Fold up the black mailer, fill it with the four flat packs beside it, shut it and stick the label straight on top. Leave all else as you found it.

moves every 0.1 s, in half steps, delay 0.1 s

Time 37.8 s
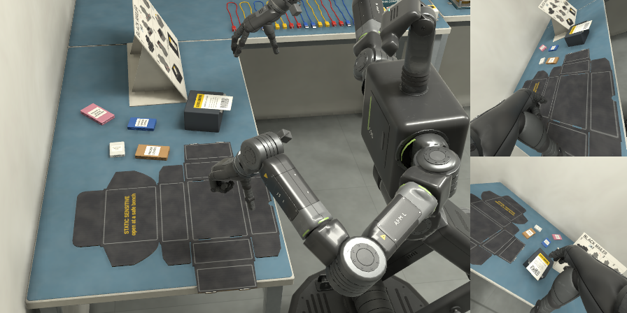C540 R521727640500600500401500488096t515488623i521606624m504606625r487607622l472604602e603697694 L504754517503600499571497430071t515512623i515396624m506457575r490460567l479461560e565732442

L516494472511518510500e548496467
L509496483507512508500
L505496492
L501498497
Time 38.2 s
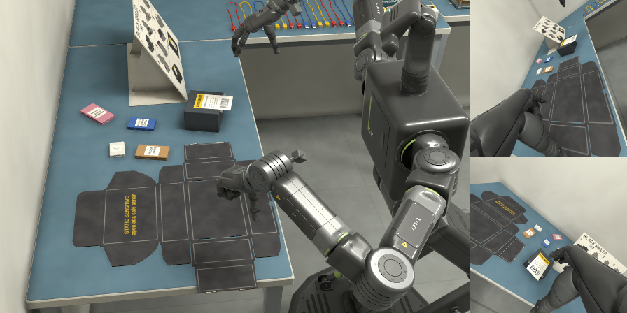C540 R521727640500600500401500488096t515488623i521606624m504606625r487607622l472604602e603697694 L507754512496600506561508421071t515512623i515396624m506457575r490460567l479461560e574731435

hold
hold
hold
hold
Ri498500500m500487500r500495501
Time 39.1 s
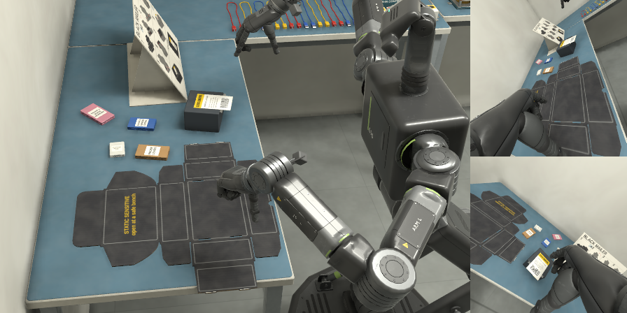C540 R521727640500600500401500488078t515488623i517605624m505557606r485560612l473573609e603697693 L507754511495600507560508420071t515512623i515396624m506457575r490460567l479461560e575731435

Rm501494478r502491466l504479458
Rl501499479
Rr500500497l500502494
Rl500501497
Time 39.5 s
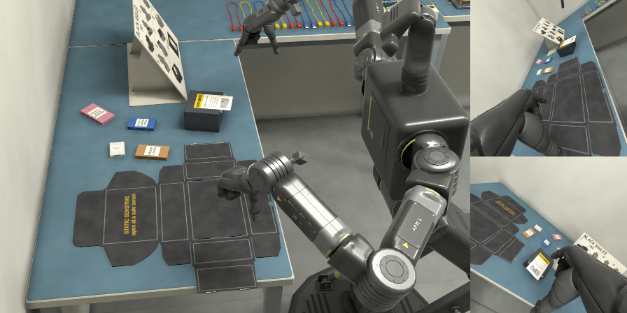C540 R521727640500600500401500488072t515488623i516605624m506544575r490540567l478539563e603697693 L507754511495600507560508420071t515512623i515396624m506457575r490460567l479461560e575731435

R498500501498498501500
R495506503496496500500l501500498
R491514505493494500500
R486522504488492500500
R479528501486486499500
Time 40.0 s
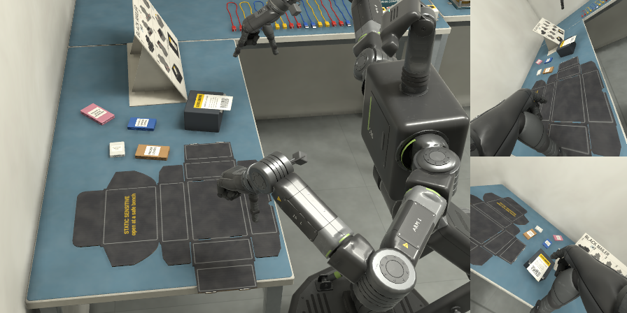C540 R520728641500600498401499486072t515488623i516605624m506544575r490540566l479539560e602701695 L508754511495600507560508420071t515512623i515396624m506457575r490460567l479461560e575731435

R473536493484482500500e470572516
R468542482482476501500e459584513
R463546464483470503500e441588507
R459548445486464504500e428582496
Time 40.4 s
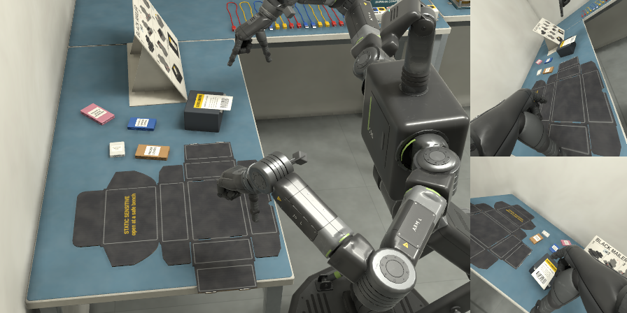C540 R515736639501599486403497474072t515488623i516605624m506544575r490540566l479539560e596715698 L508754511495600507560508420071t515512623i515396624m506457575r490460567l479461560e575731435

R456548426489460504500e417574489
R456544410491456505500e407564476
R460536396496452509500e398550465
R468530387502450511500e398536458
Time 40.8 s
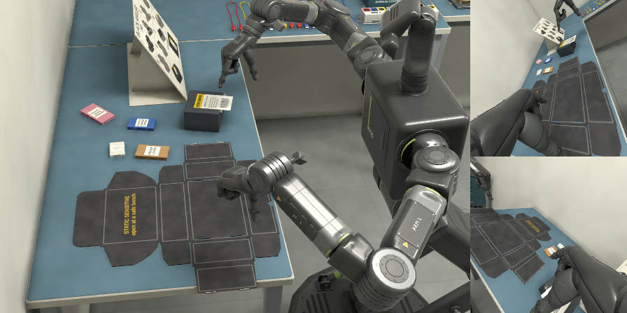C540 R506745626503597478414492450072t515488623i516605624m506544575r490540566l479539560e580730695 L507754511495600507560508420071t515512623i515396624m506457575r490460567l479461560e575731435

R475526382505450513500e399520450
R481518388508454514500e406504446
R487516396510458513500e419494450
R494510411513462513500e429486451
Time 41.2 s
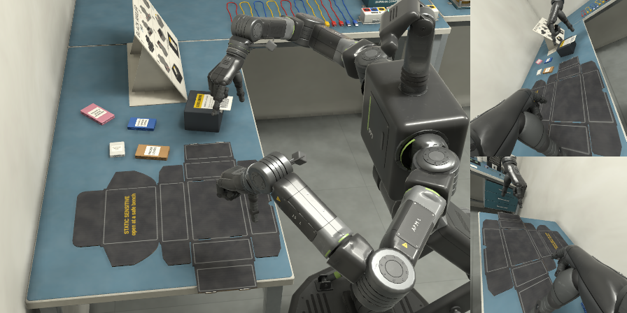C540 R500751606503598481434488426072t515488623i516605624m506544575r490540566l479539560e560735686 L507754511495600507560508420071t515512623i515396624m506457575r490460567l479461560e575731435

R500508426512468512500e445484458
R501506443509476511500e459486466
R501502462507484508500e472488477
R501502478503490505500e485494486
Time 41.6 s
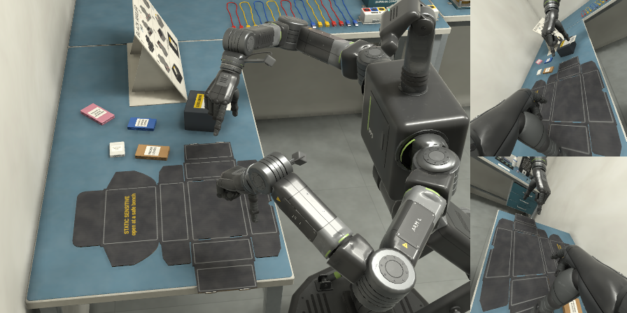C540 R499753588498600490457491410072t515488623i516605624m506544575r490540566l479539560e548732677 L507754511495600507560508420071t515512623i515396624m506457575r490460567l479461560e575731435

R500498493501496502500
R502498499
hold
hold
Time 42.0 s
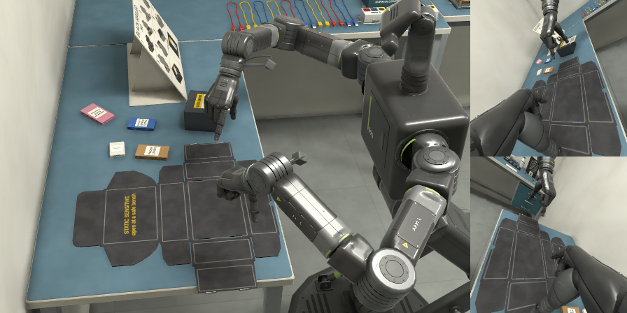C540 R498754585497600492461491408072t515488623i516605624m506544575r490540566l479539560e546731675 L507754511495600507560508420071t515512623i515396624m506457575r490460567l479461560e575731435

hold
R503498501
hold
R505496501
L503498501
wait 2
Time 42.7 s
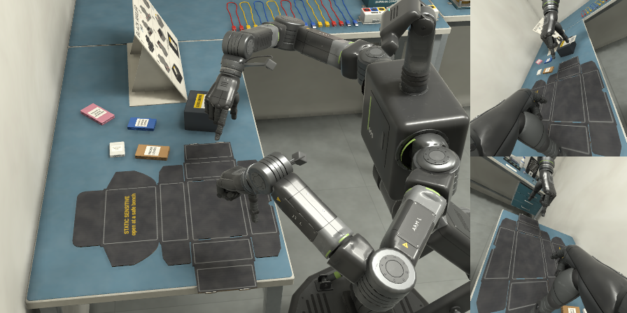C540 R499754585497600492461491408072t515488623i516605624m506544575r490540566l479539560e546731675 L507754511495600507560508420071t515512623i515396624m506457575r490460567l479461560e575731435

R513506506500492500500t500501500i500499500 L495510519500502500500t500499500i500501500
R524516514500484500500t500506502i499494502 L484524540499504498500t500494501i500507501
R536526521500476500500t500511501i500489501 L474538562496504498500t500488502i500511501
R541530527500470500500t500514501i500485499 L467544575494506497500t500486501i500509500
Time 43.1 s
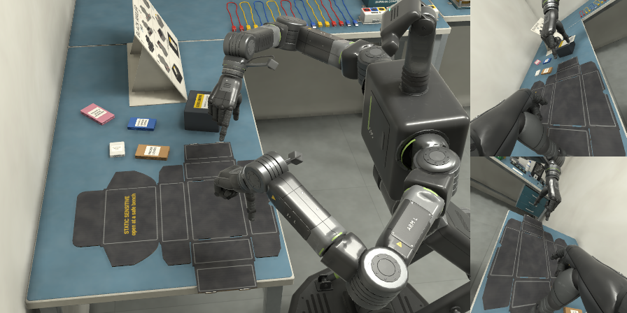C540 R501755586497600492466491407069t515489623i515604624m506544575r490540566l479539560e548732677 L506756515495600507559508419067t515510623i515401626m506457575r490460567l479461560e572732437

R547532528500468500500t500512498i500488496 L467548582494506497500t500487496
R547534528500468500500t500509493i500490489 L467550582494506497500t500490492i500506491
R542530524500470500500t500510487i501489484 L470554578495506499500t500489484i500509485
R534524519500474500500t500510484i500492488 L472558570496506498500t500491486i500510483
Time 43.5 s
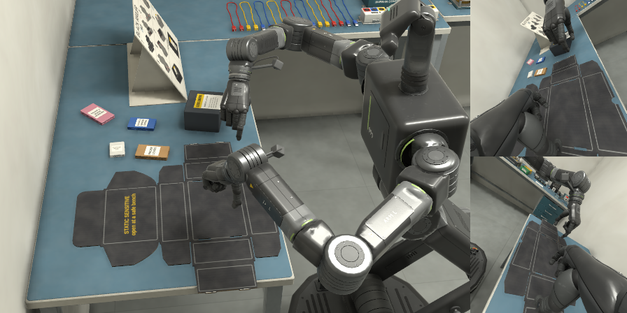C540 R509762592499600491486491401045t515505623i515586621m506544575r490540566l479539560e553735681 L499766530499600503556503417044t515493621i515412625m506457575r490460567l479461560e559735448

R529518513500480500500t500505491i500497493 L478562553497504499500t500495491i500503492e465522546
R521514508500486500500t499502497i499501500 L485560534t500498497i500502497e481522530
R514506504t500505499i501496499m500500498r500500499l500500499 L495550515t500494499i500505500m500500499r500500498l500499499e494520513
Rt500502498i500499499m500500499 L500538504t500499499i500502498r500500499l500499500
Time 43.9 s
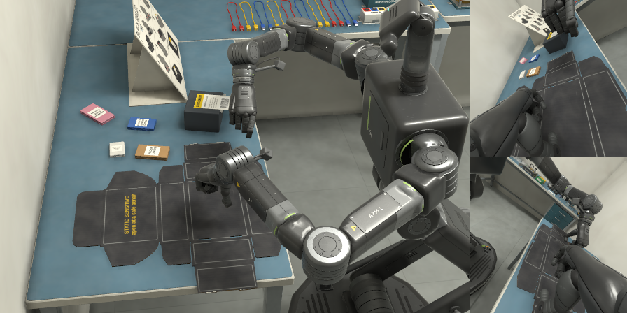C540 R515766595500600491500491400032t515514609i516579609m506544575r490540566l479539560e557736684 L494778541500600500553500415032t516485608i515420610m506457575r490460567l479461560e551740458

Rt500505500i501494498m500500499r500500499 L502522499t500496499i500504499
Rt501499498i500501499m500500501r500500501 L502506499500500500500t501492498i501508498m500500497r500500497l500500498
Rr500500501l500500501 L502498499t500501500i500499499m500500501r500500501l500501500
Lm500500501r500500501
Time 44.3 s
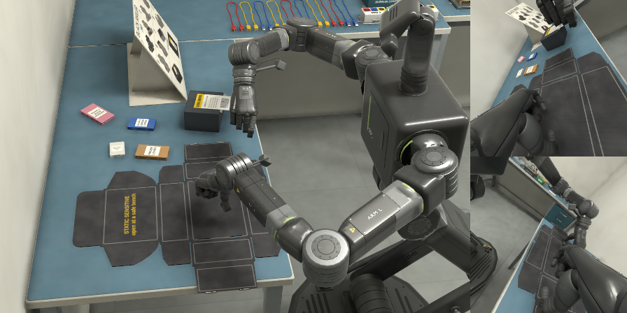C540 R515767595500600491501491400026t516518608i516575607m506544574r490540566l479539559e557737684 L494784542500600500553500415024t516480607i516426608m506457573r490460565l479460559e551743459

hold
Lt500503500l500500501
hold
R501498497 L503496498
hold
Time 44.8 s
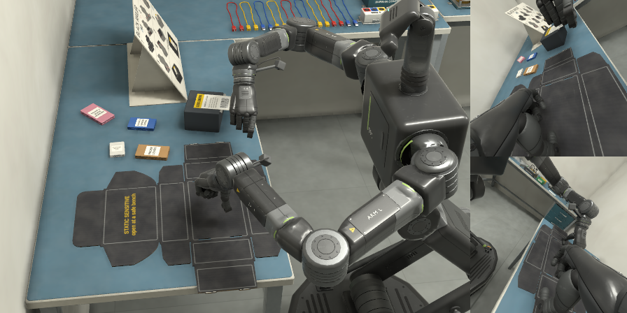C540 R515767595500600491501491400029t516516607i516577607m506544574r490540566l478539560e557737684 L494784542500600500553500415029t516483607i516423608m506457574r490460566l478461560e551742459

R501498497 L503496498
hold
hold
R503518498 L503512498
R503538498 L503530498
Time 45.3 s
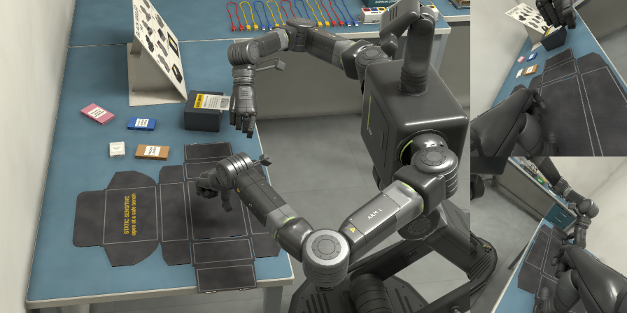C540 R515767595500600491501491400029t516516607i516577607m506544574r490540566l478539560e557737684 L494783542500600500553500415029t516484607i516423608m506457574r490460566l478461560e551742458

R504554500 L503550498
R504556500e509510504 L503556498
R504550500 L504546500
R502534499 L504526500
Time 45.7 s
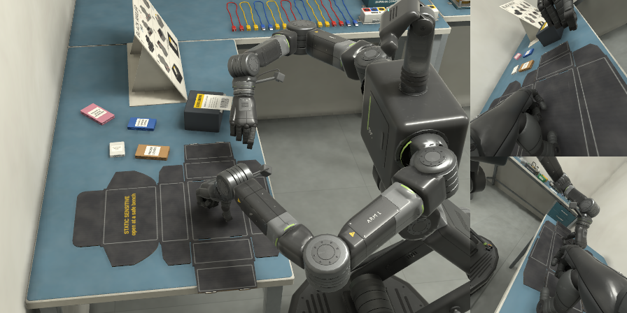C540 R516778595500600491501491400029t516516607i516577607m506544574r490540566l478539560e558739684 L494793542500600500553500415029t516484607i516423608m506457574r490460566l478461560e553747459

R502518499 L502516499
L503518498
L503520498
hold
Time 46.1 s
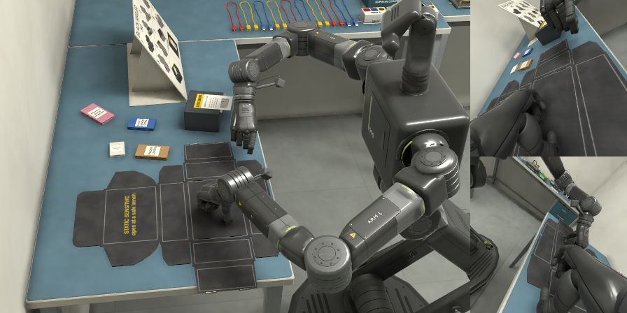C540 R516781595500600491501491400029t516516607i516577607m506544574r490540566l478539560e559740684 L494794542499600500553500415029t516483607i516423607m506457574r490460566l478461560e553748459

R499498498
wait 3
Li500499501
R496498500
hold
hold
Lt500501501i500499502
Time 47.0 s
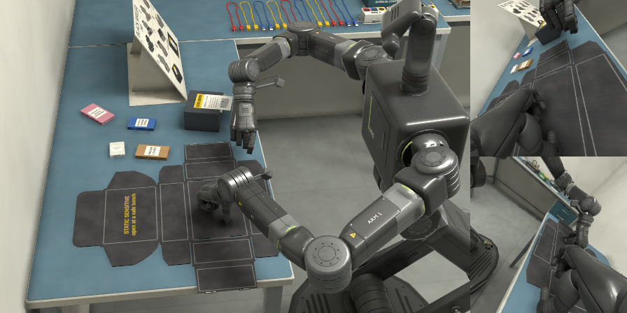C540 R516781595500600491501491400029t516516607i516577607m506544574r490540566l478539560e559740684 L494795542499600500553500415029t516483607i516423607m506457574r490460566l478461560e553748459

R499500498
hold
R500510496 L502522499
R500528493 L502524499
R499544491 L503526498
R499554491
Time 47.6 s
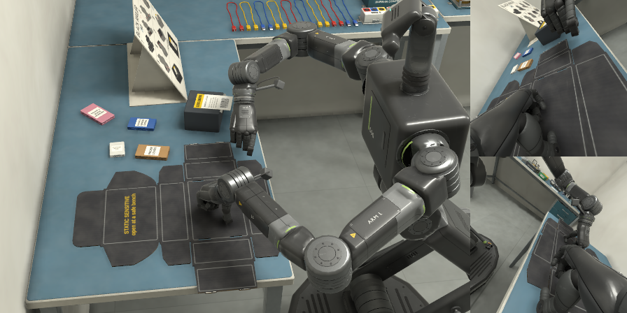C540 R516783595500600491501491400029t516516607i516577607m506544574r490540566l478539560e559741684 L494794542499600500553501415029t516484607i516423607m506457574r490460566l478461560e553748459

R498550492
R499540494
R499526491 Lt500501500
R501512486
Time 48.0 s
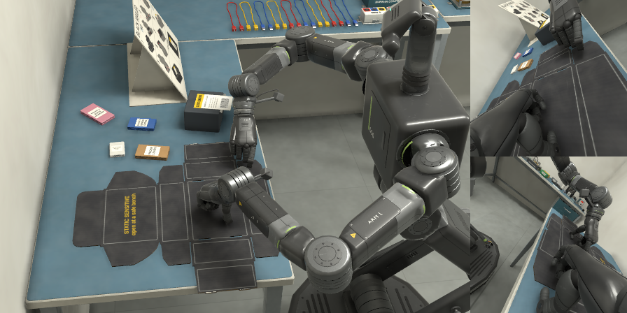C540 R516793593500600491501491400029t516516607i516577607m506544574r490540566l478539560e558745683 L494794542499600500553501415029t516483607i516423607m506457574r490460566l478461560e553748459

R500504481 Li499498502
R499500479
R500494484
R498484489
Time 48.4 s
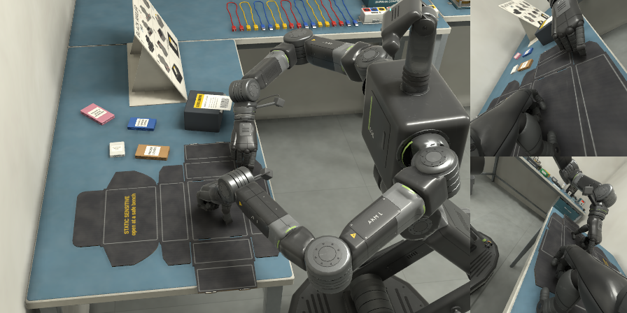C540 R516795590500600491501491400029t516516607i516577607m506544574r490540566l478539560e557746681 L494794542499600500553501415029t516483607i516423607m506457574r490460566l478461560e553748459

R499472491t500502499
R500460488
R502454483500500500500t499503499 Li499497502
R503452473e481482491
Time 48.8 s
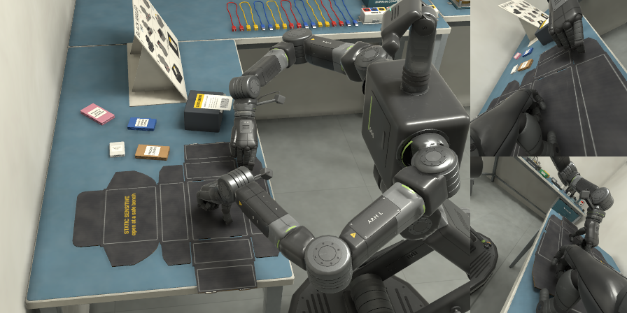C540 R516790589500600491501491400031t516515607i516577607m506544574r490540566l478539560e556745681 L494794542499600500553501415029t516484607i516423607m506457574r490460566l478461560e553748459

R502452464t499503499
R504456456 Lt500501501
R505466449
R505474441
